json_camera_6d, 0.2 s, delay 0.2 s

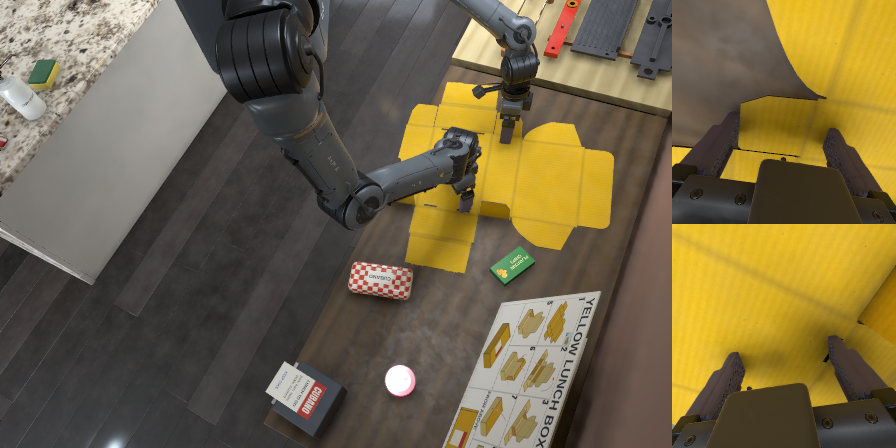R 310 -83 1348, 16 45 88, 33 81 -48, 94. L 464 -269 1412, 16 48 86, -27 86 -43, 94. Base. Camera 2015, -17 -45 -88
{"right": {"position": [0.310, -0.083, 1.348], "rotation": [0.929, -0.370, 0.015, 0.332, 0.813, -0.478], "gripper": 0.094}, "left": {"position": [0.464, -0.269, 1.412], "rotation": [0.949, 0.166, -0.269, -0.273, 0.859, -0.433], "gripper": 0.094}, "base": [0.000, 0.000, 0.000]}

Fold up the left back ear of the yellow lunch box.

{"right": {"position": [0.311, -0.079, 1.357], "rotation": [0.928, -0.372, 0.012, 0.332, 0.814, -0.476], "gripper": 0.094}, "left": {"position": [0.460, -0.271, 1.396], "rotation": [0.949, 0.166, -0.269, -0.274, 0.856, -0.439], "gripper": 0.094}, "base": [0.000, 0.000, 0.000]}
